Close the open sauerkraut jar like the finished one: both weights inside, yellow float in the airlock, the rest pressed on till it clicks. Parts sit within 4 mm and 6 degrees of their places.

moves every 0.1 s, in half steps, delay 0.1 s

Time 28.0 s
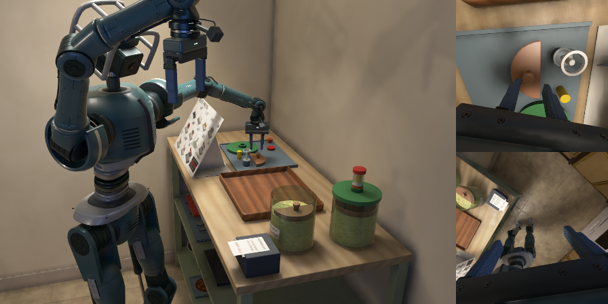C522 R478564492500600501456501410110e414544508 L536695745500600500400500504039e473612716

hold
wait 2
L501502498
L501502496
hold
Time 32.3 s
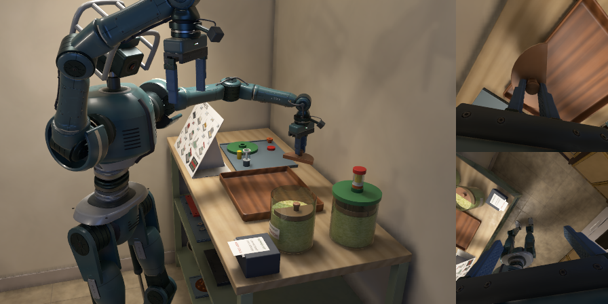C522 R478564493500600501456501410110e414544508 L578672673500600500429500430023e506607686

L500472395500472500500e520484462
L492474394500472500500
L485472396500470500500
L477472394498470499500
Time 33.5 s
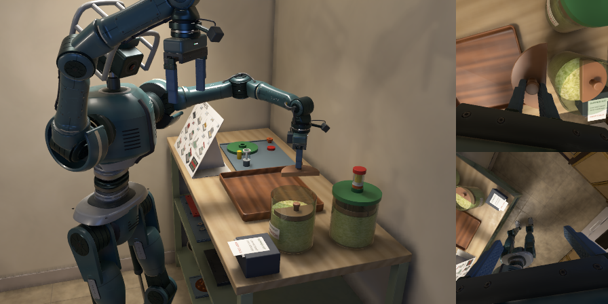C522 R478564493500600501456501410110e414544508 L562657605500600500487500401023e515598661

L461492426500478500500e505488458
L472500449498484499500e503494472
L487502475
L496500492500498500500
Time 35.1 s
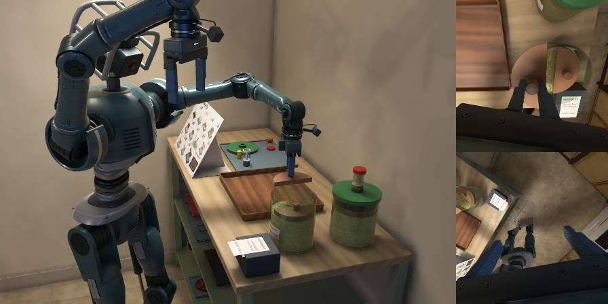C522 R478564493500600501456501410110e414544508 L554656590500600500502500400023e516596653

L499512458
L500520462
L498530479
L499536496
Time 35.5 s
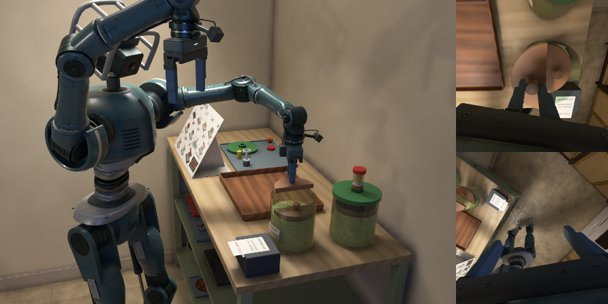C522 R478564492500600501456501410110e414544508 L554660582500600500501500400023e517599646

L499536502
L499536504
L499536504
L499536504
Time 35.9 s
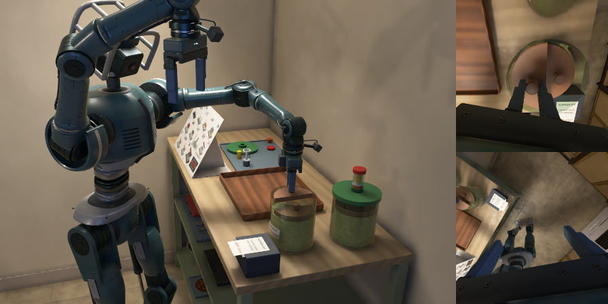C522 R478564492500600501456501410110e414544508 L554669582500600500502500400023e517603646

L500534500
L501530498
L500516500
L500502500
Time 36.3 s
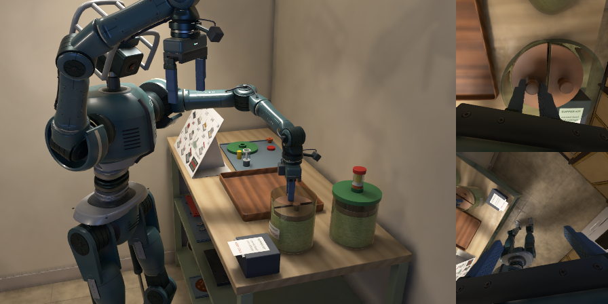C522 R478564492500600501456501410110e414544508 L554676582500600500502500400023e518606645

hold
L500500500500502500500
hold
hold
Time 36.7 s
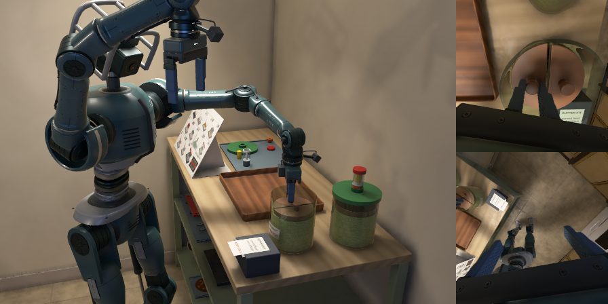C522 R478564492500600501456501410110e414544508 L554676582500600500501500400023e518606645

L500502500500500500513
hold
hold
hold
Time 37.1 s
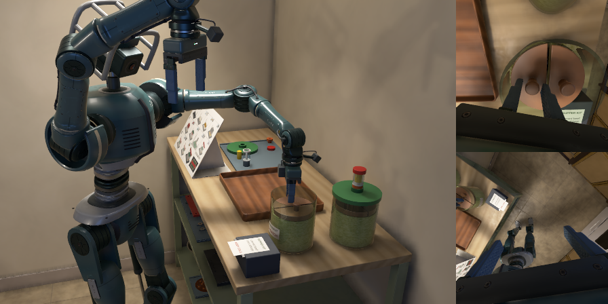C522 R478564492500600501456501410110e414544508 L554676582500600500501500400036e518606645

hold
hold
L499478502501498498500
L499456508501494498500
L499438529499490496500
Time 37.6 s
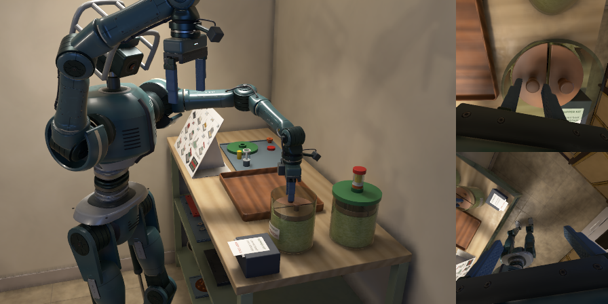C522 R478564492500600501456501410110e414544508 L554671583501600500503500400036e517603647

L496434551499488496500
L495444574499488496500
L492464592502486494500
L490484602502486494500
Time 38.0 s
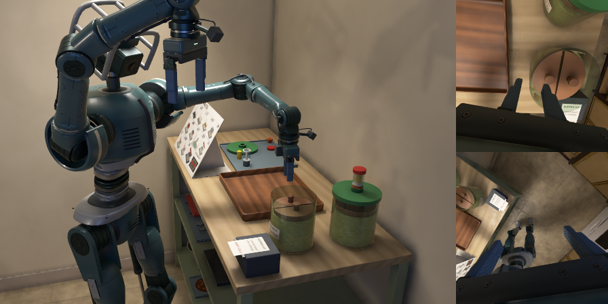C522 R478564492500600501456501410110e414544508 L553660598506600500513500401036e515597663

L490498602501488496500e471496590
L492506603501488496500e466502586
L490512602502486494500e460508586
L490514602502486494500
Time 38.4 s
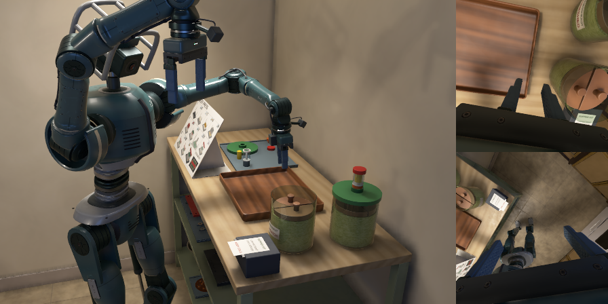C522 R478564492500600501456501410110e414544508 L551661621510600502523500403036e507598683

L492514603501486496500
L492514603504486495500
L490516602504488495500
L490516602502488494500
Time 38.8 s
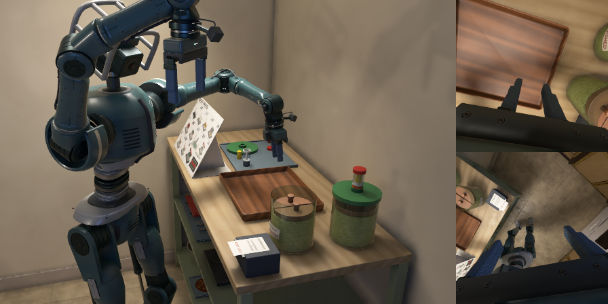C522 R478564492500600501456501410110e414544508 L548664644513599504533500405036e495603700

L492516603502486494500
L490514602503486497500
L490514602503488497500
L492516603504488495500
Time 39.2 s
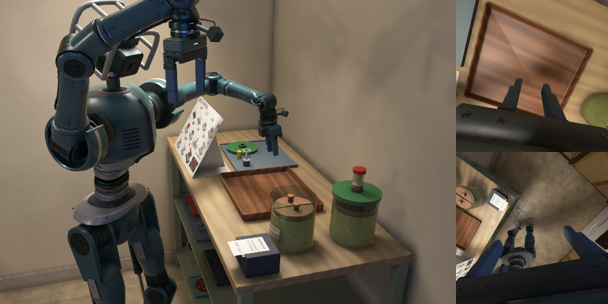C522 R478564492500600501456501410110e414544508 L546667666516598507542500409036e481609711

L492516603504486495500
L490514602504486495500
L490516602504486495500e443528522
L490520602504486495500e445524520
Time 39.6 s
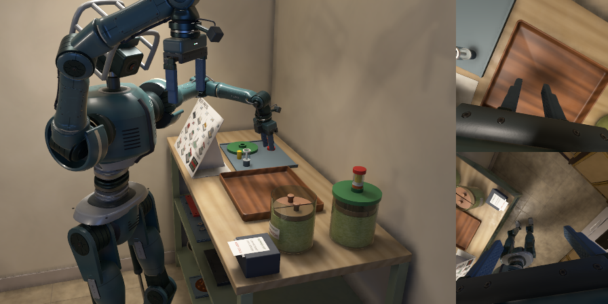C522 R478564492500600501456501410110e414544508 L544671689519597512551500414036e468614718

L493522594504488495500e453518514
L493522575503490497500
L495520549501492496500
L498512525
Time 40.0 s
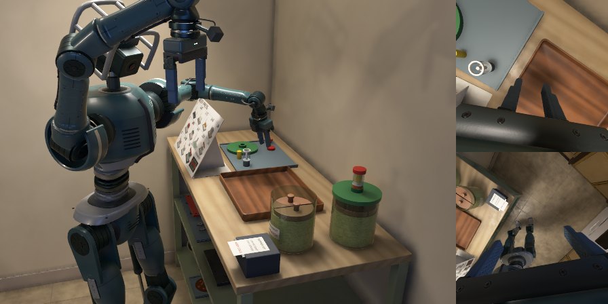C522 R478564493500600501456501410110e414544508 L542676706521597515558500419036e460617720

L500504506
hold
hold
hold
B497502498
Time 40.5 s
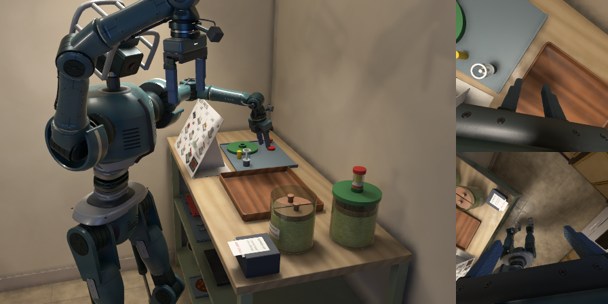C522 R478564492500600501456501410110e414544508 L542676706521597515558500419036e459617720

B492506495
B486510491
B480515488
B474519485
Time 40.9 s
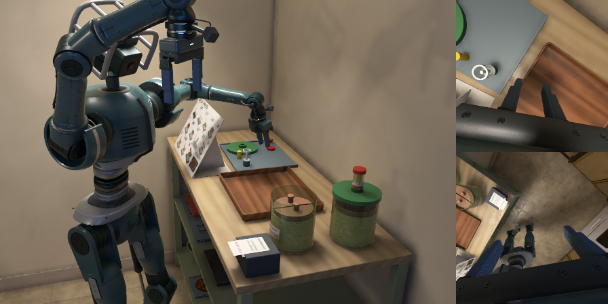C522 R474564495500600501455501411110e408544514 L542676708522597515557500418036e459617725

B469522481
B465525478
B461529476
B457532474
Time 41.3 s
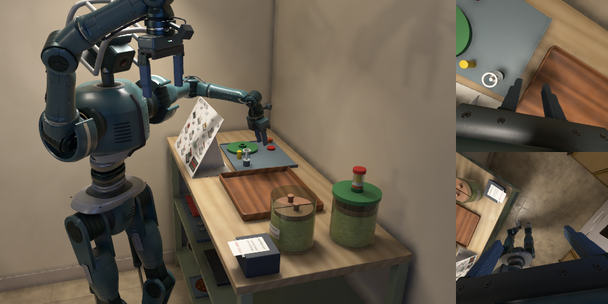C522 R459564507500600501449501414110e394544531 L540676715522597513552500414036e458617738

B454534472
B452536470
B450538469
B449539468
